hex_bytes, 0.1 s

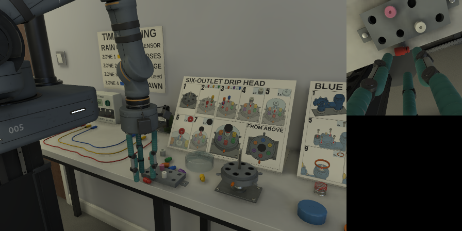R -99 348 604, 0 100 0, 98 0 -19, 39. Base. Camera 388, -1 28 96, 100 4 0

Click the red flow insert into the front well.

8017FF84C800800800B2E800800800
